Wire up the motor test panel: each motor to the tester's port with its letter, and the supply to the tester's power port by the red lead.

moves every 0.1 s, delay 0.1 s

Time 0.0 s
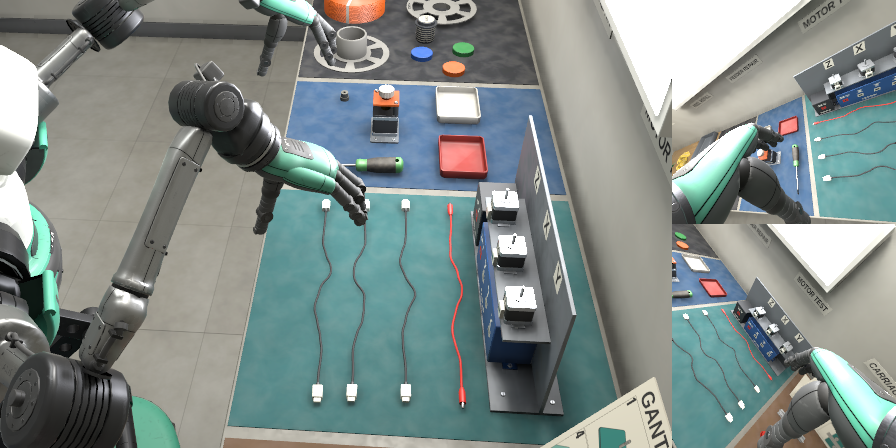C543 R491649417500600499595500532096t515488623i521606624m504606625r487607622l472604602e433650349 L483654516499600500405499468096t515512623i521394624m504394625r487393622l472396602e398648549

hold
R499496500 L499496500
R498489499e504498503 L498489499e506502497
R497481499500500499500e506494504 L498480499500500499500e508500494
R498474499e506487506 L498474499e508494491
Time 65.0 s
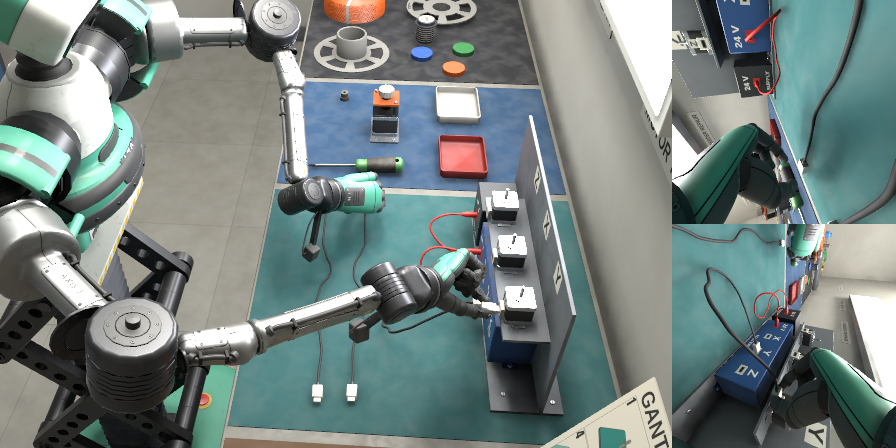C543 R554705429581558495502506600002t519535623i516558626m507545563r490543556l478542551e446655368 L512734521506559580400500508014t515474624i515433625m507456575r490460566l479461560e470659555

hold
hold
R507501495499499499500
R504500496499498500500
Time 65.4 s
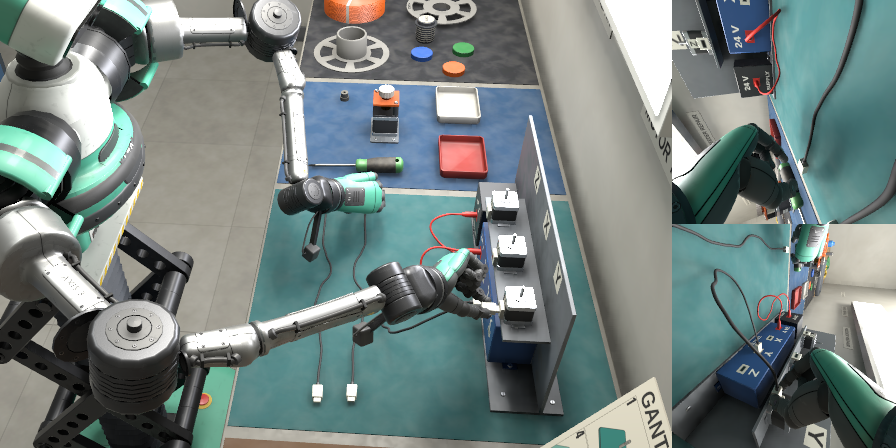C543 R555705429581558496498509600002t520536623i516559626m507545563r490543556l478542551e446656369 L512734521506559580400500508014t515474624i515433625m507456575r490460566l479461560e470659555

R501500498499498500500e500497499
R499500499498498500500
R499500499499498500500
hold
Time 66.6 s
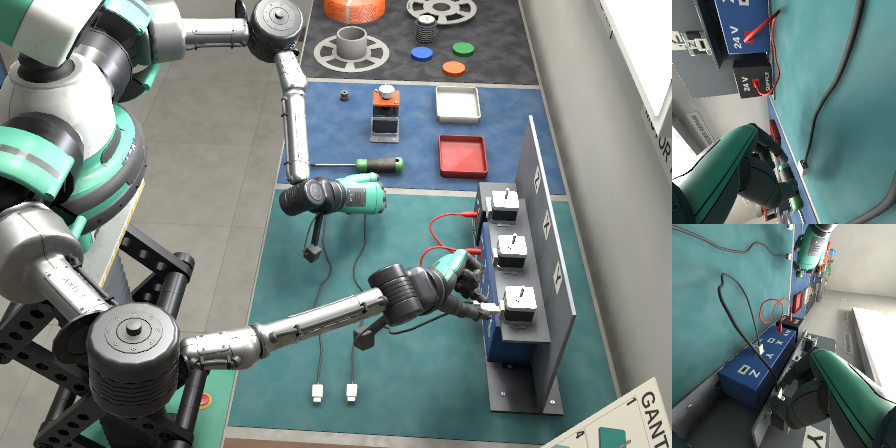C543 R554705429581558499494510599005t520533624i516561626m507545562r490543556l478542551e445656368 L512734521506559581400500508014t515474624i515433625m507456575r490460566l479461560e470659555

Rt499495500i499506499m500500502r500499501l500499501
Rt497493500r500499502l501497503
Rt496496500m500499505r500498506l500499504
Rt497499501i500501500m500498508r500499504l501498504
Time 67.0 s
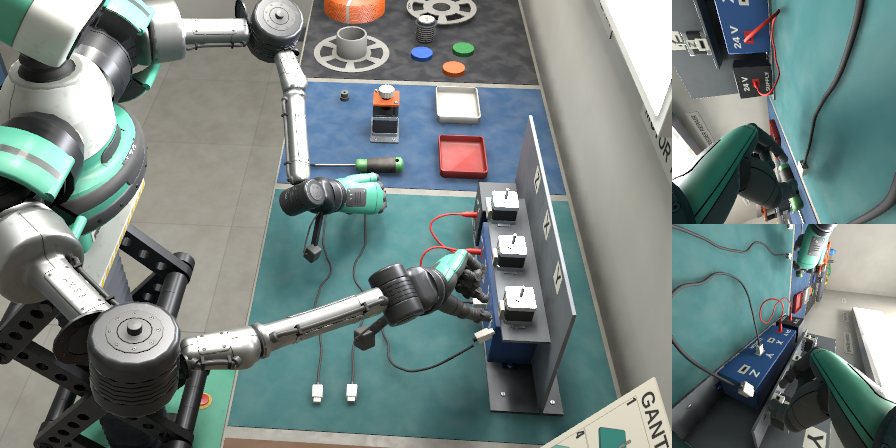C543 R554705429581558499494510599014t518527624i515567625m507545564r490542558l478540553e445656368 L512734521506559581400500508014t515474624i515433625m507456575r490460566l479461560e470659555

Ri500499500m500500505r501498504l501499505
Rm499501504r501498503
Rt499500500m499500502r500499503
R498500500m500500502l500500502
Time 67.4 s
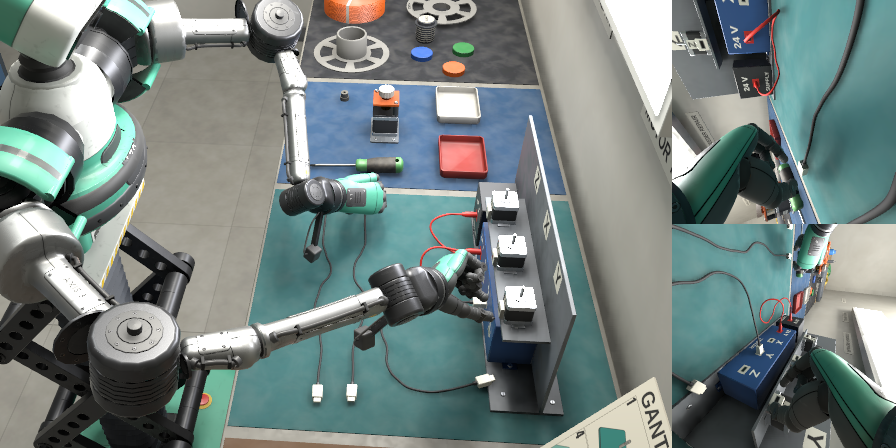C543 R554705429581559499494510599014t516527625i515567625m507544571r491539563l479539558e445656368 L512734521506559581400500508014t515474624i515433625m507456575r490460566l479461560e470659555

R497500501m500500502
R496500501503503500500m500500502r500501501
R496501501506507500500r500501501
R494501501507509500500r500501501
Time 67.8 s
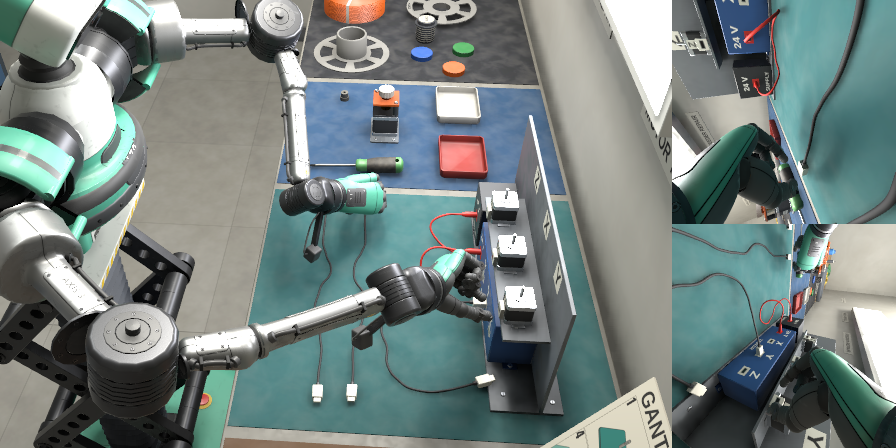C543 R553705429581559498495509599013t515527624i515567625m506544573r490539565l478539560e445655367 L512734521506559581400500508014t515474624i515433625m507456575r490460566l479461560e470659555

R493501501507508500500
hold
hold
R500500501500500500500
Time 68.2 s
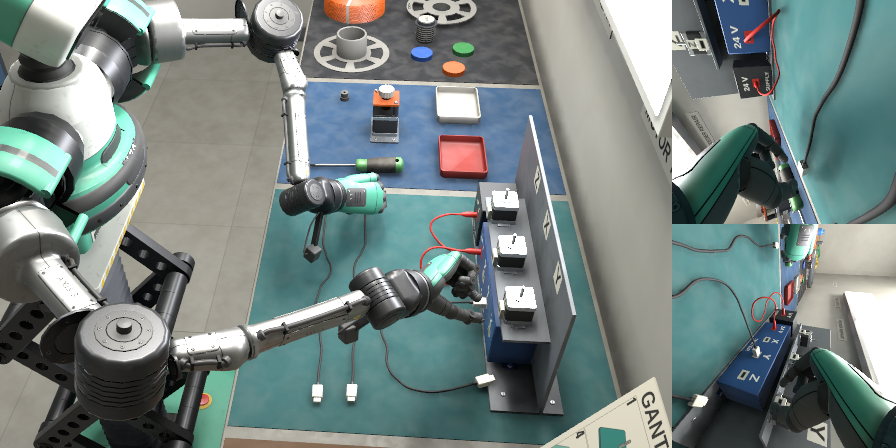C543 R551706429581559495506500600013t515527624i515567625m506544574r490540566l478539560e443653365 L512734521506559581400500508014t515474624i515433625m507456575r490460566l479461560e470659555

hold
hold
R498507496t500499500i500501500
R497515492500498500500
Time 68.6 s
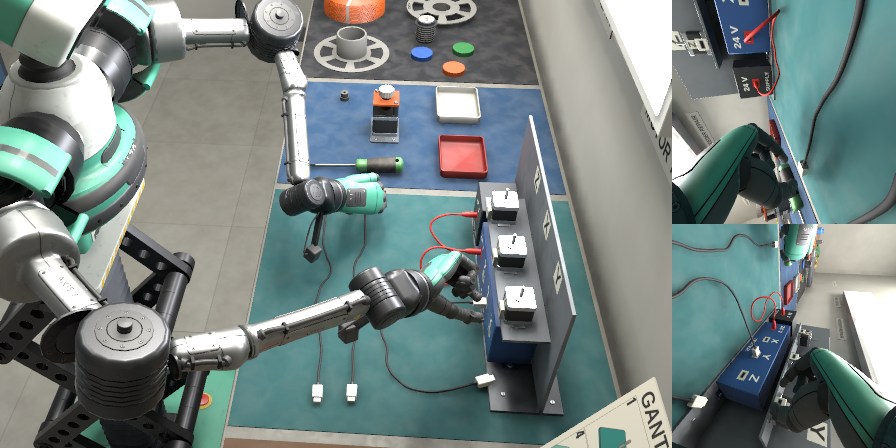C543 R551706429581559495506500600013t515527624i515567625m506544574r490540566l478539560e443653366 L512734521506559581400500508014t515474624i515433625m507456575r490460566l479461560e470659555

R496525487499495500500
R497532484499493500500
R499537483499493499500
R502537484499493499500
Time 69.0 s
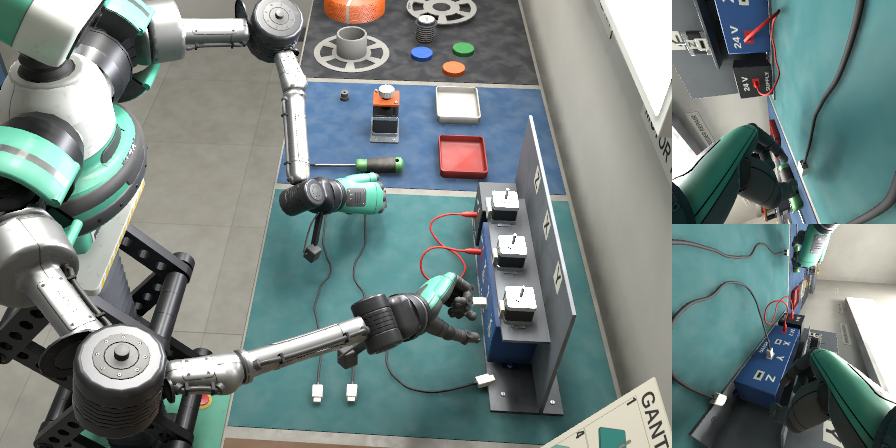C543 R550715425581559499500501600015t515526624i515568625m506544574r490540566l478539560e440663365 L512734521506559581400500508014t515474624i515433625m507456575r490460566l479461560e470659555

R504532488499494499500e501525511
R506525493500495500500e505517512
R507517497
R506513498
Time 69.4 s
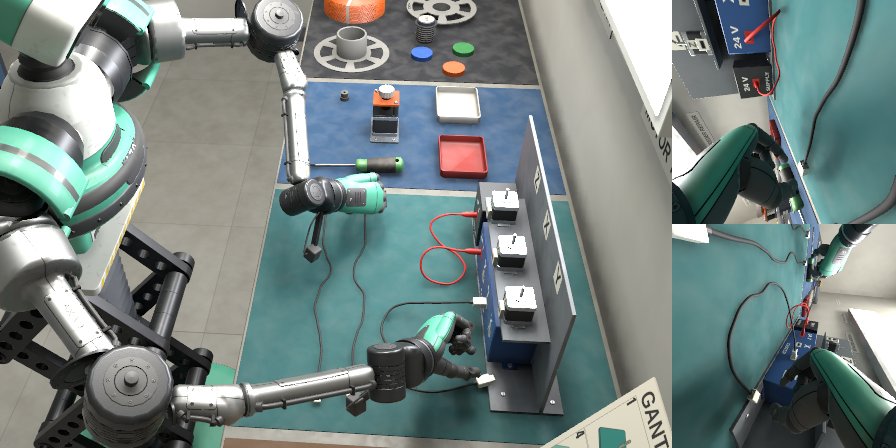C543 R552730420581559507491501600015t515526624i515568625m506544574r490540566l478539560e441676370 L512734521506559581400500508014t515474624i515433625m507456575r490460566l479461560e470659555

R504505499
hold
hold
hold
hold
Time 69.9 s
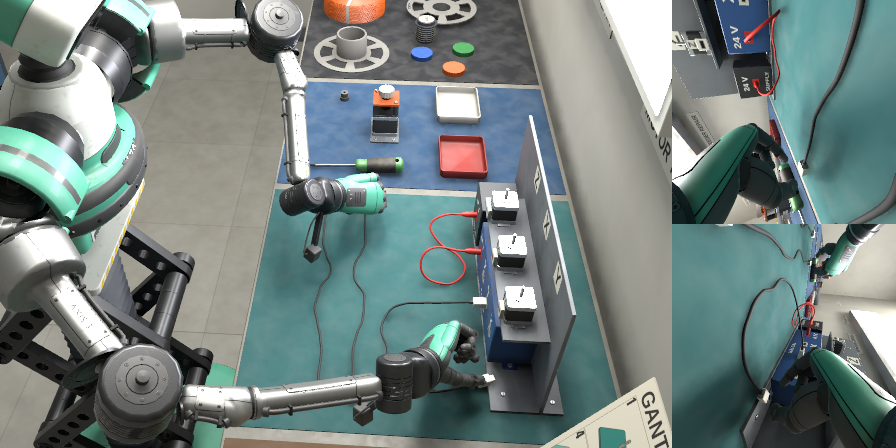C543 R553732420581559507491501600015t515526624i515568625m506544574r490540566l478539560e442677371 L512734521506559581400500508014t515474624i515433625m507456575r490460566l479461560e470659555

R503504497501494500500
R505508496504488501500
R504512498504490501500
R501512500
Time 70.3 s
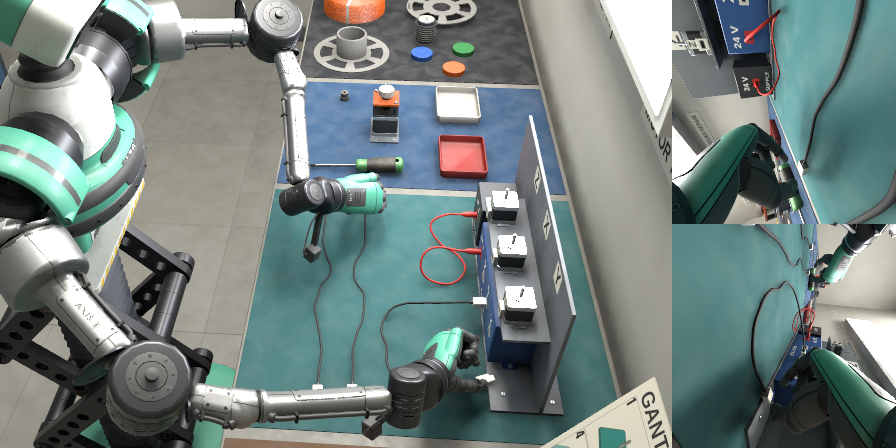C543 R554735419579559518480498598015t515526624i515568625m506544574r490540566l478539560e445680377 L512734521506559581400500508014t515474624i515433625m507456575r490460566l479461560e470659555

R499511500
R499508500
hold
hold
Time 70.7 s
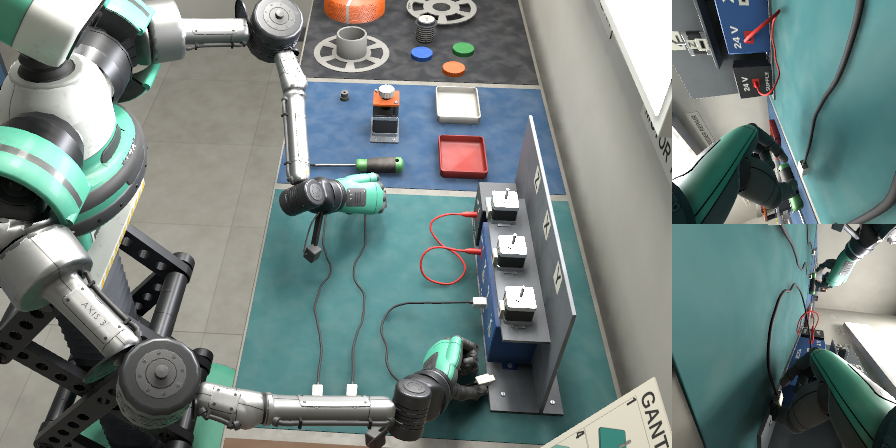C543 R554739419579559518479498598015t515526624i515568625m506544574r490540566l478539560e445682378 L512734521506559581400500508014t515474624i515433625m507456575r490460566l479461560e470659555

hold
R500501500t500506500i500495500
R500501500
R500501500t500505500i500494500
Rt500505500i501494500
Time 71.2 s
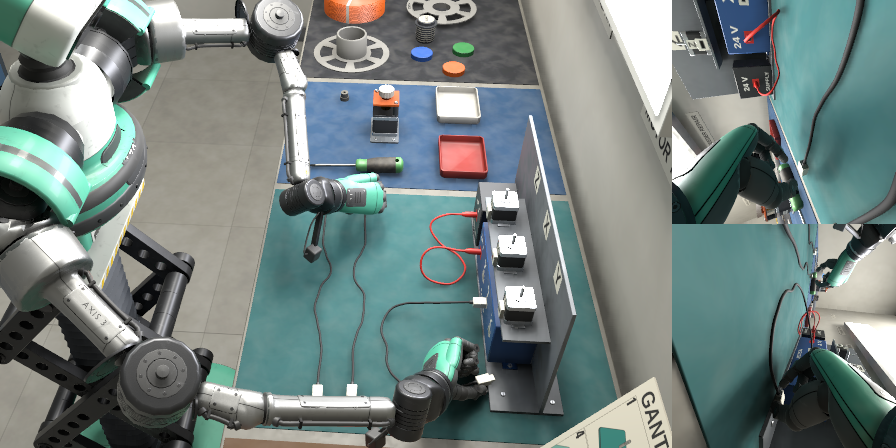C543 R554739419579559518479498598008t515531625i515563626m506544574r490540566l478539560e445682379 L512734521506559581400500508014t515474624i515433625m507456575r490460566l479461560e470659555

Rt500505500i501494500
R500500500t500501499i500498499
Rt501514495i502486495m500500499r500500499l500500499
Rt503527489i505474488m500500497r500500497l501500497
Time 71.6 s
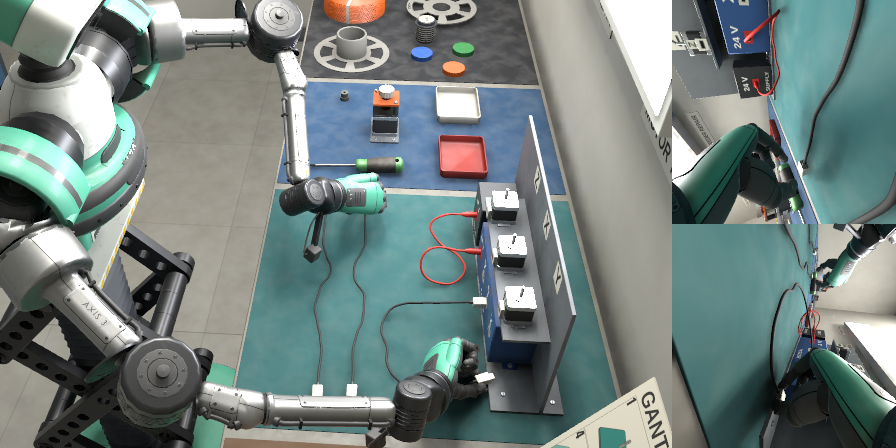C543 R554739419579559518479498598005t515532625i516560626m506544574r490540566l478539560e445682379 L512734521506559581400500508014t515474624i515433625m507456575r490460566l479461560e470659555

Rt505535483i507467482
Rm500500497r500500497l501501497
Ri507467482m500500497r500500497l501501497
Rm500500497
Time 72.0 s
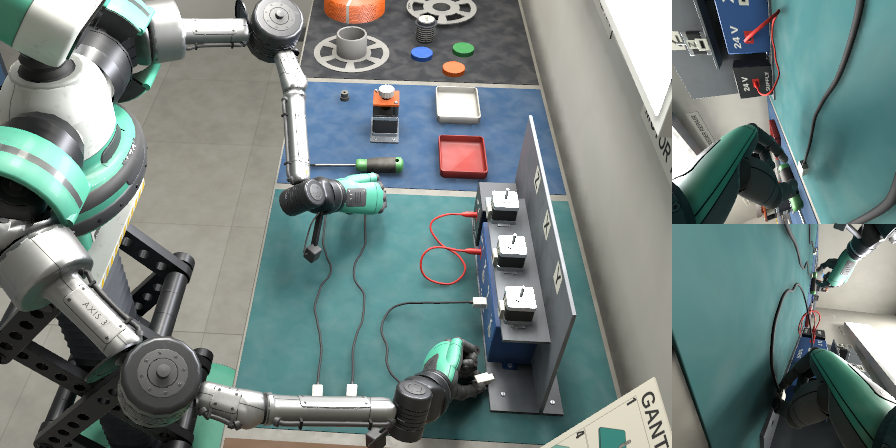C543 R554739419579559518479498598002t515535624i516559625m506544570r490540562l479540556e445682379 L512734521506559581400500508014t515474624i515433625m507456575r490460566l479461560e470659555

R500498500m500500497r500500497l500500498
R498491501500501500500
R496482502500503501500m500500497r500501497l500500498
R492471506501506502500
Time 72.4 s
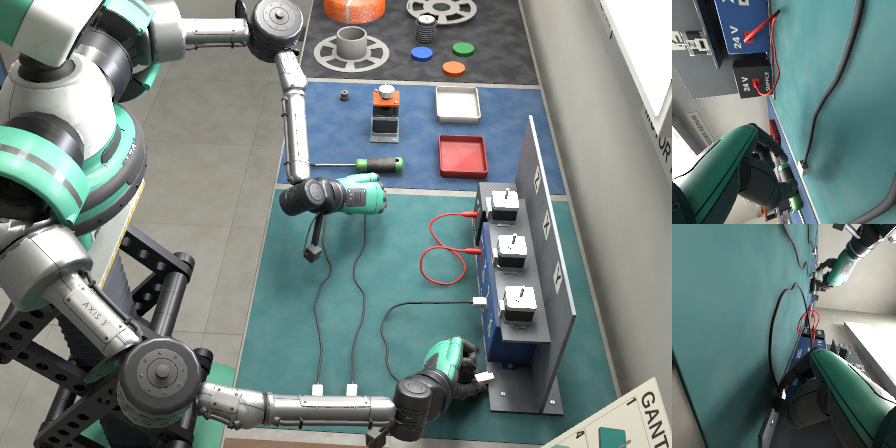C543 R554738419579559518480498598002t515535624i516559625m506544567r490540559l479540554e445682378 L513734521506559581400500508014t515474624i515433625m507456575r490460566l479461560e470659555

R487462510501509504500m500500497l500501498
R483458513501511505500
R482458515502512506500m500501498r499501499l500501499
R484459517502512506500e496456483
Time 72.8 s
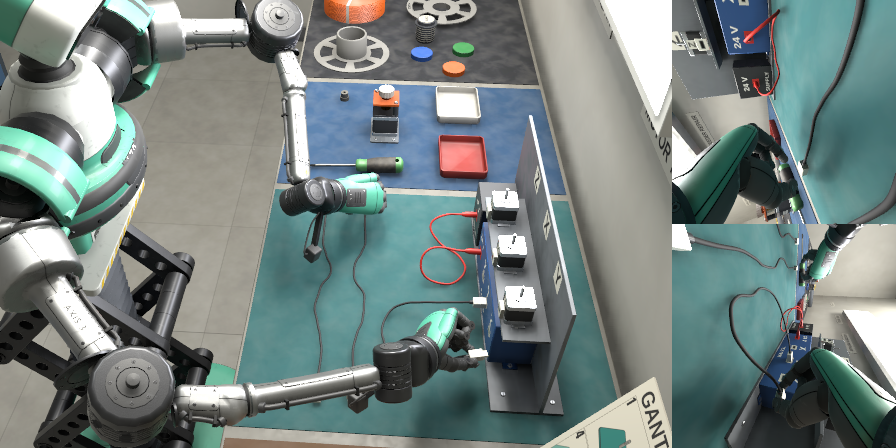C543 R550724422577563509492496600002t515535624i516559625m506544564r490541557l479541552e440673367 L512734521506559581400500508014t515474624i515433625m507456575r490460566l479461560e470659555

R489460518502511505500
R501468514501508504500r500502499l500501500
R511480509501504503500
R515490504501502502500
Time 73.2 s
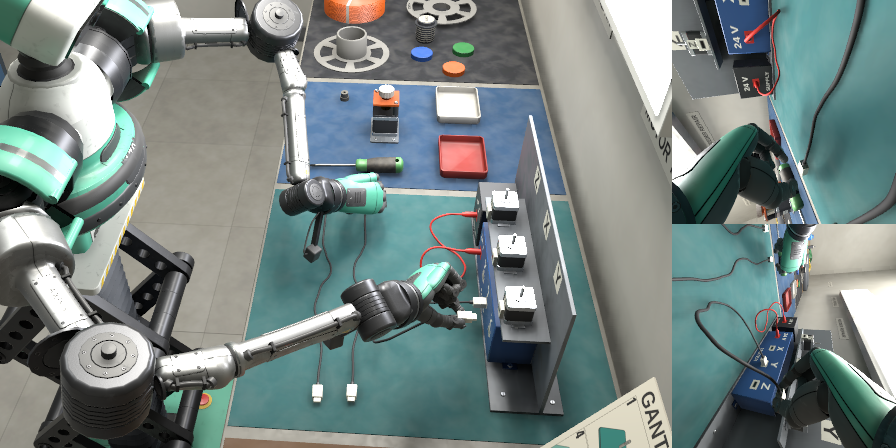C543 R545709428574567498507495600003t515535624i516559625m506545563r490542556l478541551e440657363 L512734521506559581400500508014t515474624i515433625m507456575r490460566l479461560e470659555

R513497501
R508500500
hold
hold
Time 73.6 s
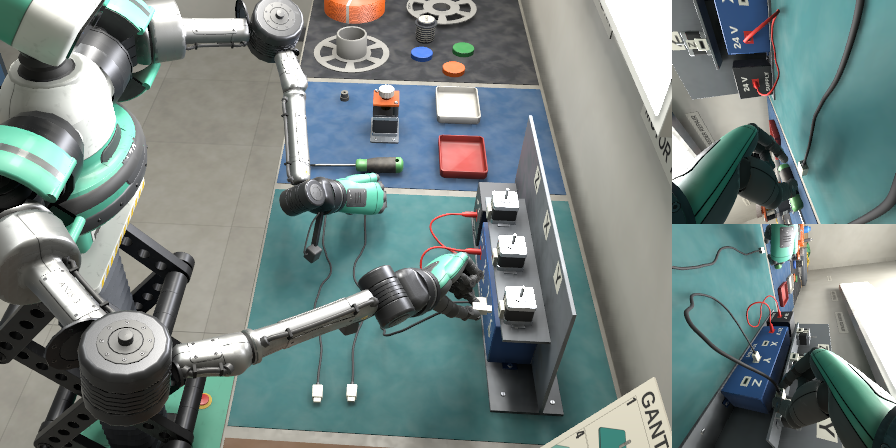C543 R551707429572569498509494599003t515535624i516559625m506545563r490543556l478542551e443657366 L513734521506559581400500508014t515474624i515433625m507456575r490460566l479461560e470659555

hold
hold
R502499500
R505499500500499500500
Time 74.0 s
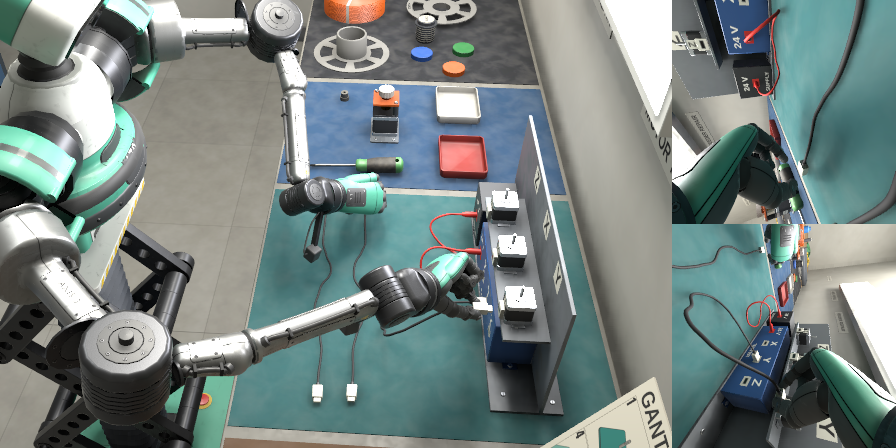C543 R551706429573569498509494599003t515535624i516559625m506545563r490543556l478542551e443657366 L512734521506559581400500508014t515474624i515433625m507456575r490460566l479461560e470659555

R506499500
R505500500
R503500500
R502500499
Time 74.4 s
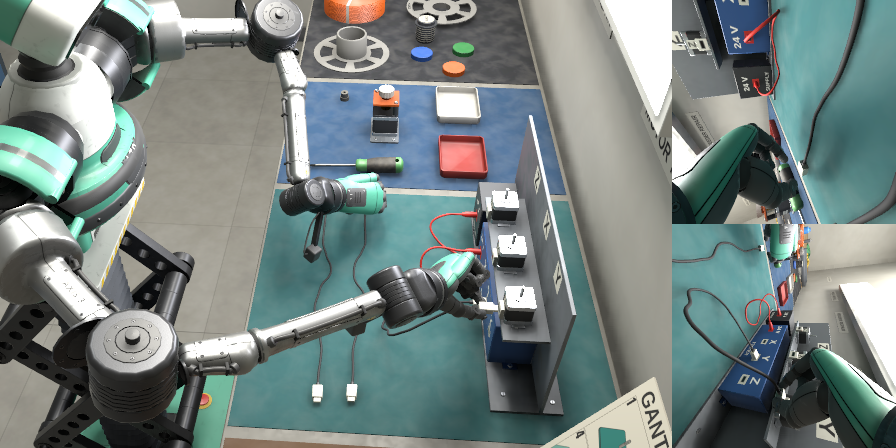C543 R553706429573569498508494600003t515535624i516559625m506545563r490543556l478542551e445658368 L512734521506559581400500508014t515474624i515433625m507456575r490460566l479461560e470659555

R502499499
R503499499
R504499499499500500500
R506499499497500500500
